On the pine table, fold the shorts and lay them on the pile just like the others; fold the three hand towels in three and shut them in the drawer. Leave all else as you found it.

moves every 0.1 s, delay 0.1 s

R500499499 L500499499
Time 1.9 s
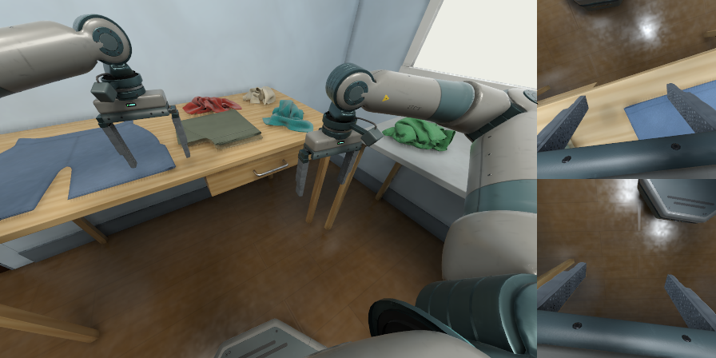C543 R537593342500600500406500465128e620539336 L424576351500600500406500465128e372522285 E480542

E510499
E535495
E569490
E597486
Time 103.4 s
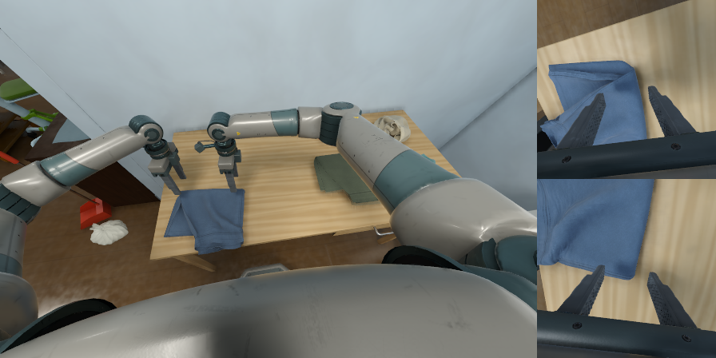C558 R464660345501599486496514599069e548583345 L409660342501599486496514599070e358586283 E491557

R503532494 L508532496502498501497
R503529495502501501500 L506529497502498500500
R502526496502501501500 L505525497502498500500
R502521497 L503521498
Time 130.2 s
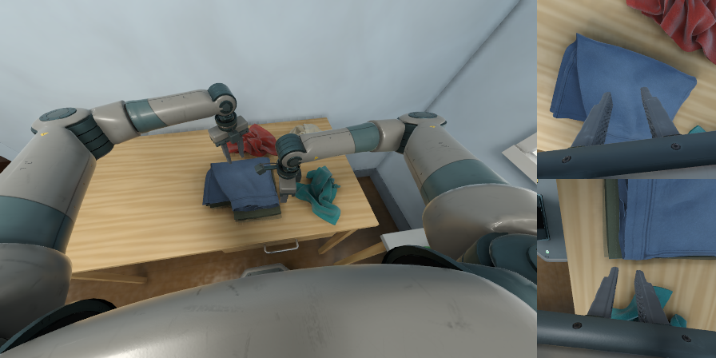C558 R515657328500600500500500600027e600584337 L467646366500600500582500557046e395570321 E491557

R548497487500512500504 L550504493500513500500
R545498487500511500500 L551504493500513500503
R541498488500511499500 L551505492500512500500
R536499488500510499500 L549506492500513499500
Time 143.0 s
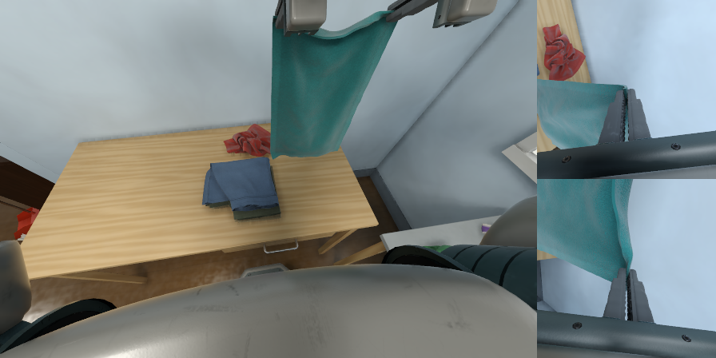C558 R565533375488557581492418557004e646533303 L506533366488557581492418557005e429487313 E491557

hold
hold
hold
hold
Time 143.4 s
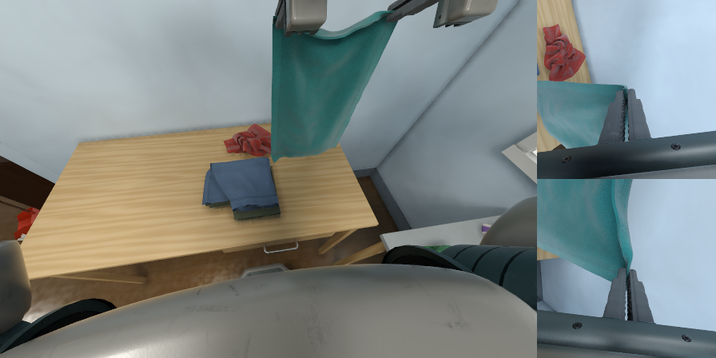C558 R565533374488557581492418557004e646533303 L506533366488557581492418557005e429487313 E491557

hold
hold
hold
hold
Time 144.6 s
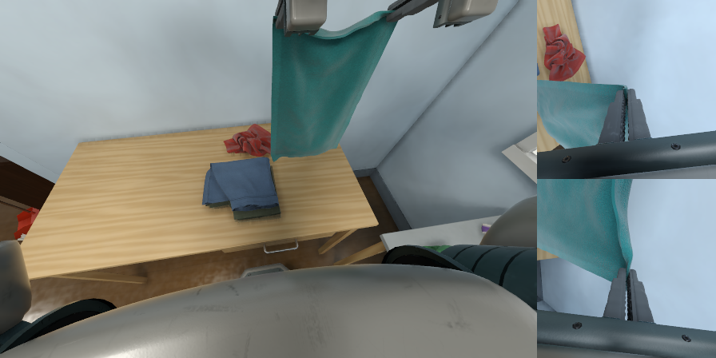C558 R565533375488557581492418557004e646533303 L506533366488557581492418557005e429487313 E491557

hold
hold
hold
hold
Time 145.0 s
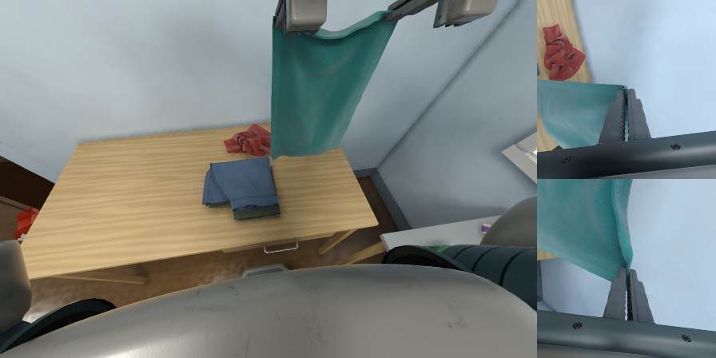C558 R565533375488557581492418557004e646533303 L506533366488557581492418557005e429487313 E491557

hold
hold
hold
hold
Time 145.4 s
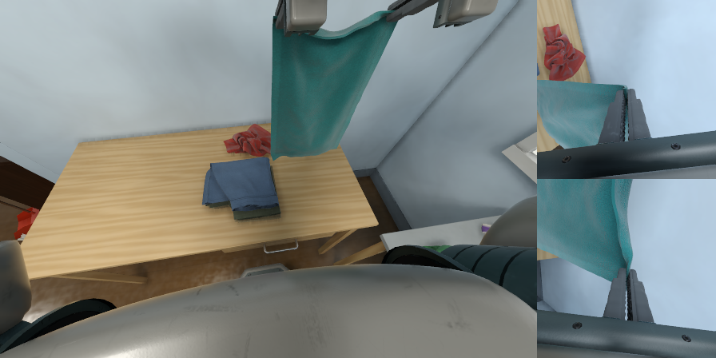C558 R565533375488557581492418557004e646533303 L506533366488557581492418557005e429487313 E491557

hold
hold
B500503500
B500509500
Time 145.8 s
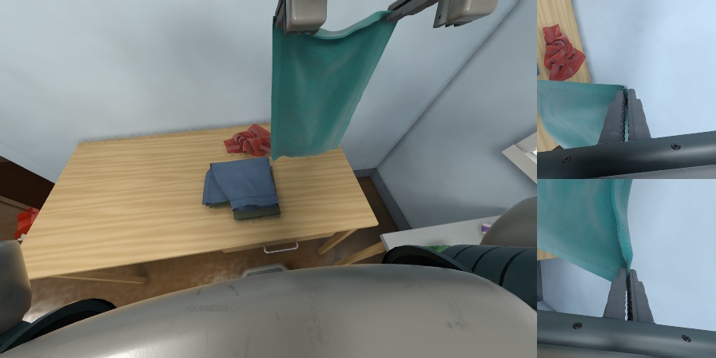C558 R565533375488557581492418557004e646533303 L506533366488557581492418557005e429487313 E491557

B500516499
B500523499
B499529499
B499535499
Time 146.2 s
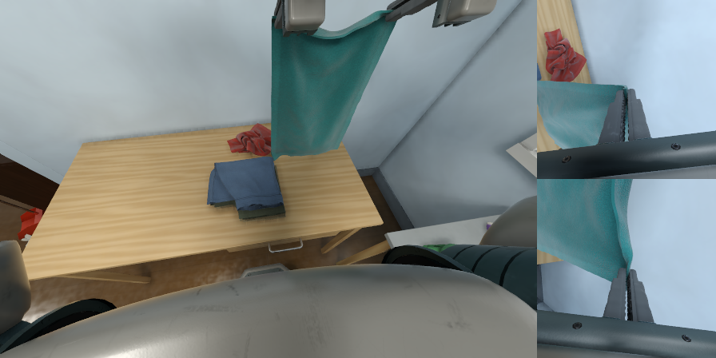C558 R564533374488557581492418557004e646533304 L505533366488557581492418557005e429487313 E491557

B499541499
B500546499
B500551499
B500555499
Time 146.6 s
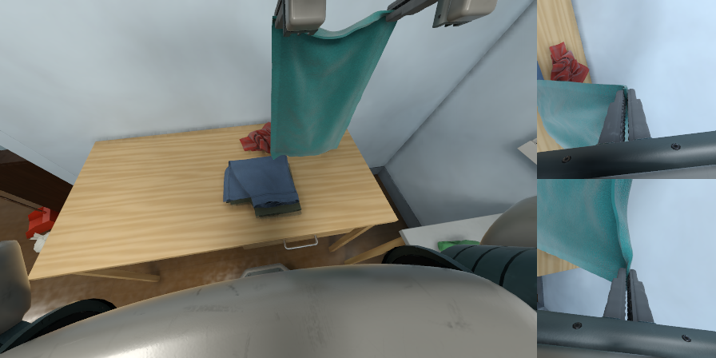C558 R565533374488557581492418556004e648533304 L505533366488557581492418557005e431487313 E491557

B499560499
B499564498
B499568498
B499570498
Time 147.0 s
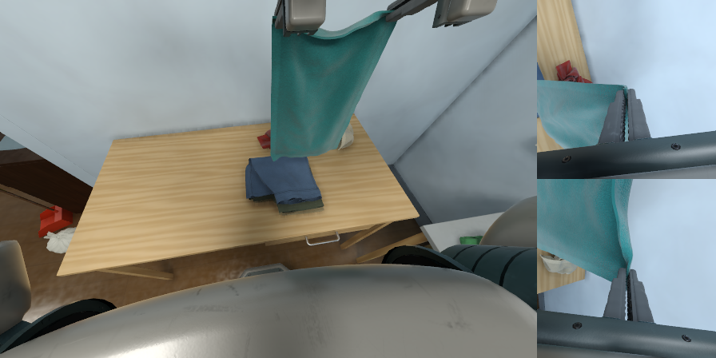C558 R565533374488557581492418557004e649533304 L505533366488557581492418557005e432487313 E491557

B499572498
B500573498
B500575498
B499575498
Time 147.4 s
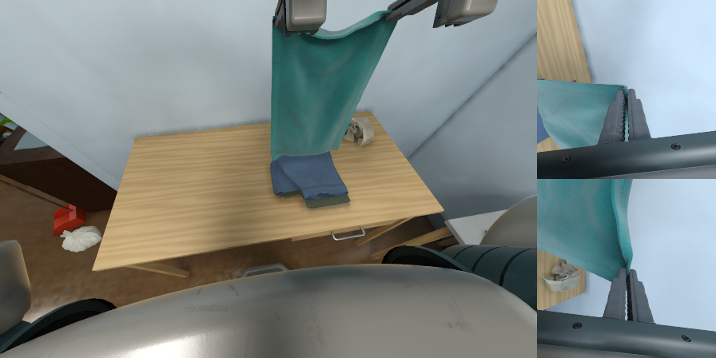C558 R565533375488557581492418556004e650533304 L506533366488557581492418557005e433487314 E491557

B499575498
B499574499
B499573499
B499571498
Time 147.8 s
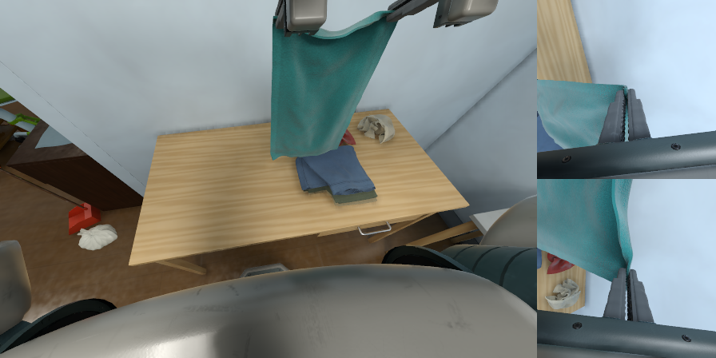C558 R565533374488557581492418557004e650533304 L506533366488557581492418557005e433487314 E491557

B499568498
B499565498
B499562498
B500558498
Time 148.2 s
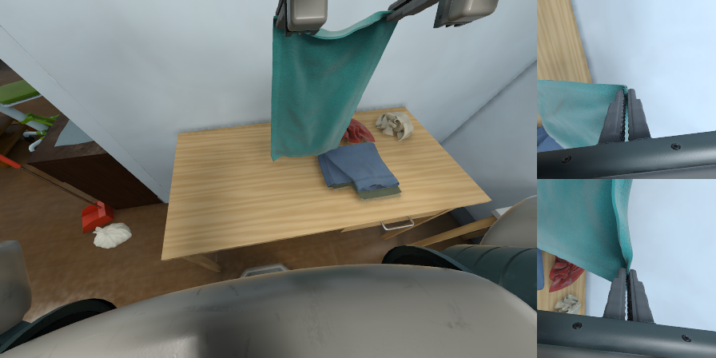C558 R565533375488557581492418557004e650533304 L506533366488557581492418557005e433487313 E491557

B500553499
B500548499
B499543499
B499538499
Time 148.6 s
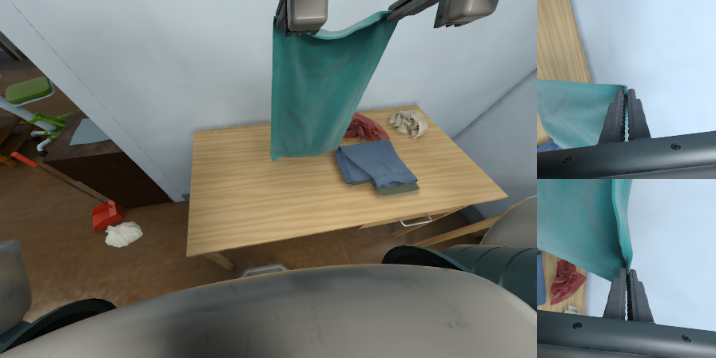C558 R565533375488557581491418557004e649533303 L506533366488557581492418557005e432487313 E491557

B500532499
B500525499
B500518500
B500512500
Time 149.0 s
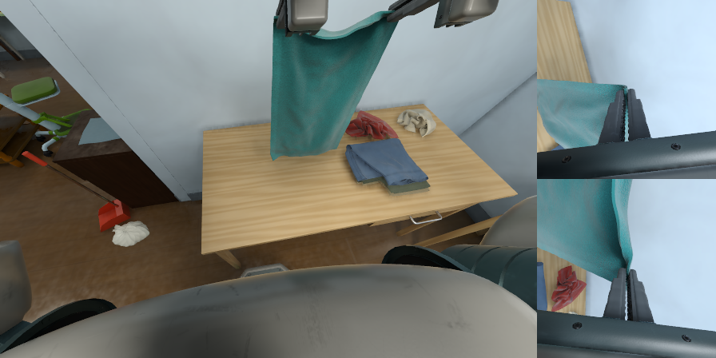C558 R565533375488557581491418556004e648533303 L506533366488557581492418557005e431487313 E491557

B500506500
hold
hold
hold
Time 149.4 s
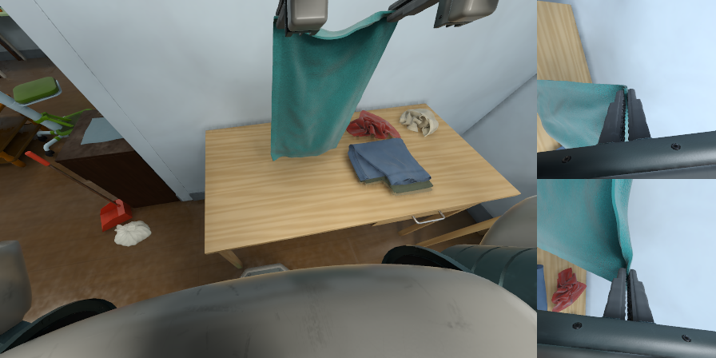C558 R565533375488557581492418557004e647533303 L506533366488557581492418557005e430487313 E491557

hold
hold
hold
hold
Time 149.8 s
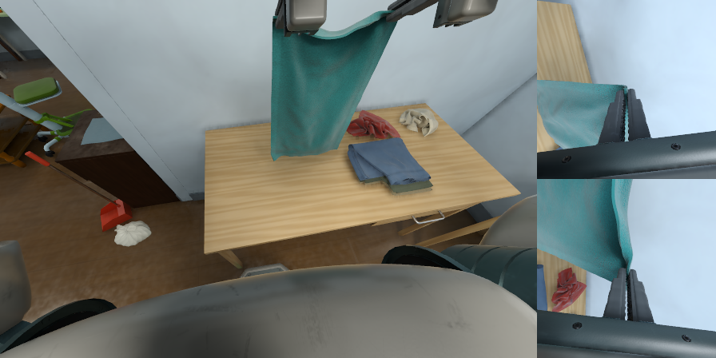C558 R565533375488557581491418557004e646533303 L506533366488557581492418557005e429487313 E491557

hold
hold
hold
hold
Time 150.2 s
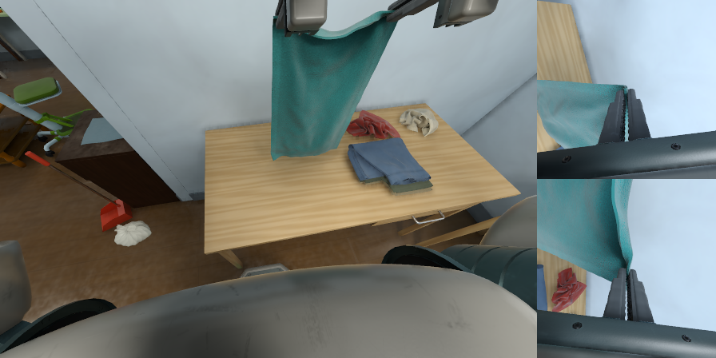C558 R565533374488557581492418557004e646533303 L506533366488557581492418557005e429487313 E491557

hold
hold
hold
hold
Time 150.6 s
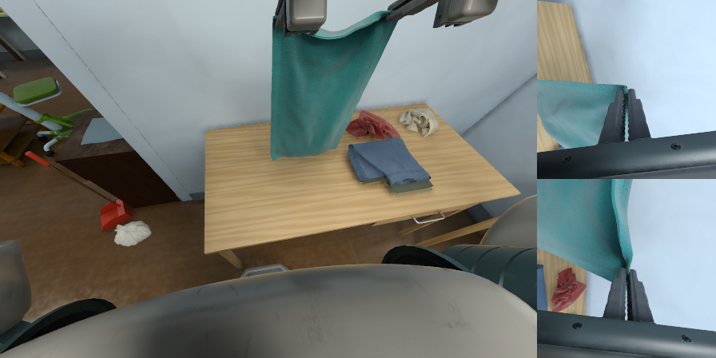C558 R565533375488557581491418557004e646533303 L506533366488557581492418557005e429487313 E491557

hold
hold
hold
hold
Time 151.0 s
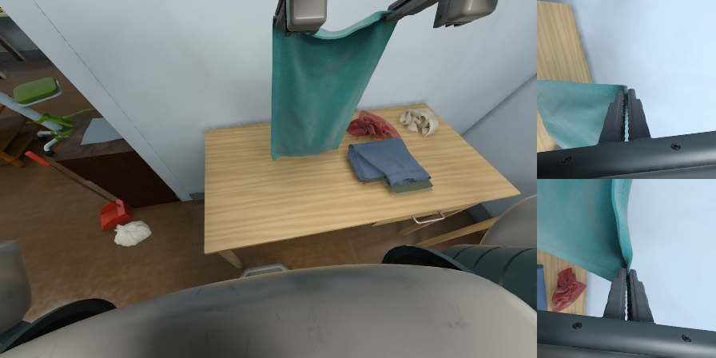C558 R565533375488557581492418557004e646533303 L506533366488557581492418557005e429487313 E491557

hold
hold
R485501507 L483501506
R471504515 L467504514
R459507523 L454507520
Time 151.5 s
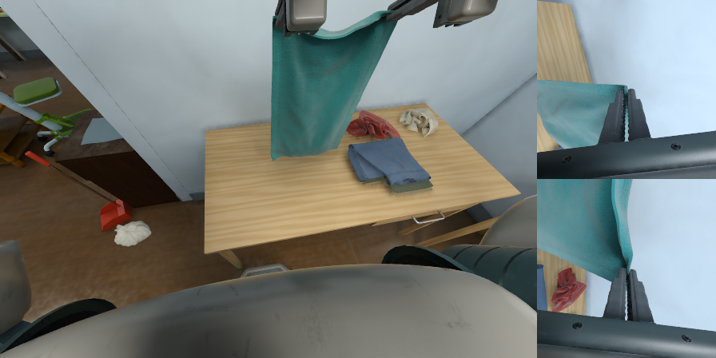C558 R564533375488557581492418556004e645533304 L505533366488557581492418557005e428487313 E491557

R454508527 L448510524500499500500
R454509527501499500500 L448510524
R457509525 L452509522
R460509523 L454509521
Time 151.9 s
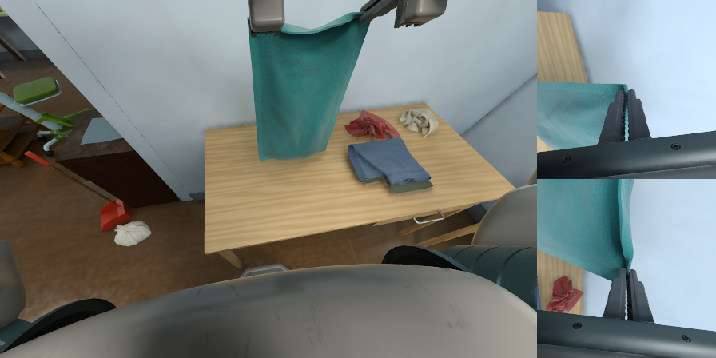C558 R552536383488558581491418557004e636531316 L491536373488557581491418557005e415491313 E491557

R461509523 L455510520500499500500e459516495
R460510523 L455511521
R460511523 L455512521
R460512523500499500500e468503525 L457512521
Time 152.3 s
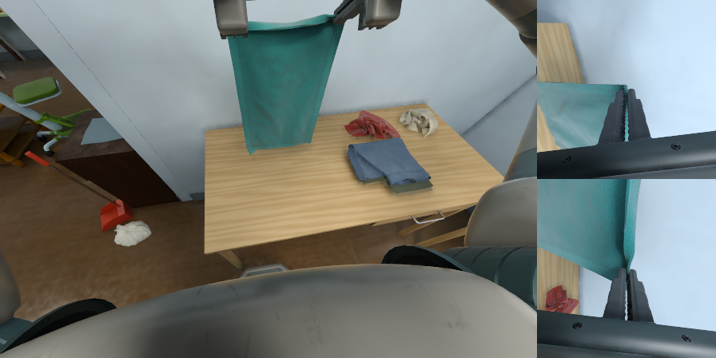C558 R540539391487557581491418556004e626532326 L477539380487558581491418557005e402496312 E491557

R462512522e469504523 L459512521501499500500
R464512522e469502521 L461513520
R466512521e470504520 L462513520
R467512521e471507519 L463513519
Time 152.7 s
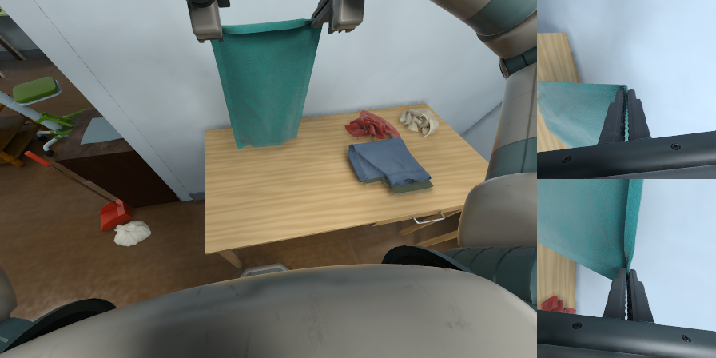C558 R528543398487558580491418557004e616532333 L465543387487557581491418557005e392502309 E491557

R467513520 L464513519500499500500
R467514520 L464514520
R467515521500500500500 L464514521499499500500
R467515522 L465516521
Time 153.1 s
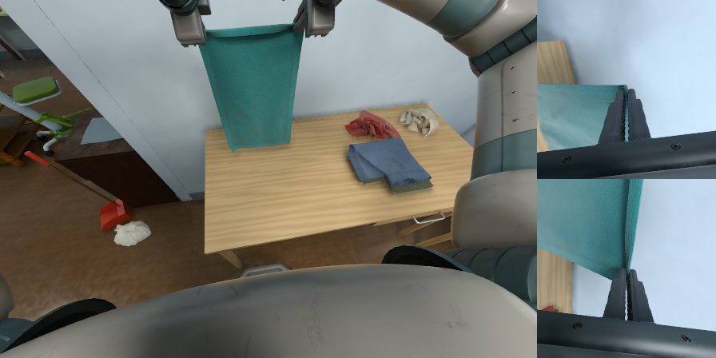C558 R518548405486558580490418557004e607534339 L454548394486557581490418557005e384507307 E491557

R467516523499500500500 L465516521498500500500
R468517522499500499500 L465517522e483516495
R469517521499500499500 L466518521498500500500
R472518519499500499500 L470518519
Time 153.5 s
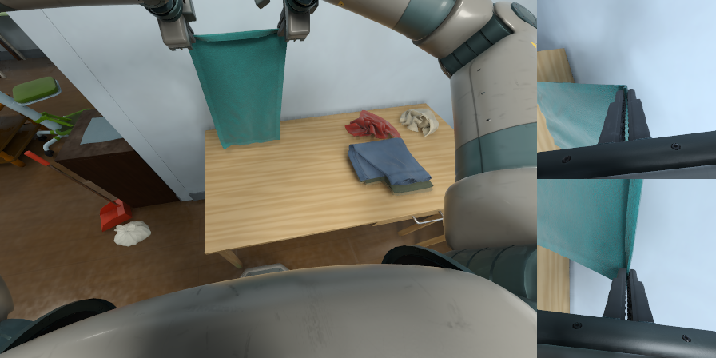C558 R507553412486559580490419558004e597536343 L443553401486559579490419558005e378513305 E491557

R476519517499500500500 L474518516499499499500
R482520513499500500500 L480519513499499499500
R488520509498500500500 L486520509498499500500
R495521501497500500500 L492521502497500500500
